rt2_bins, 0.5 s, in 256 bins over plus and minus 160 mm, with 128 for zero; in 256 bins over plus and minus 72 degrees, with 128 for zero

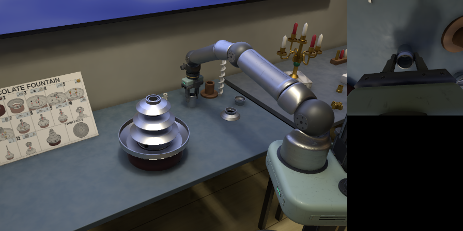R 385 -619 49, -1 0 -100, -78 -63 0, 49. Base. Camera 476 828 874, 0 -84 -54, -100 -1 1

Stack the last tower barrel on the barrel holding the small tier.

0 149 176 185 128 128 128 171 128 128 128
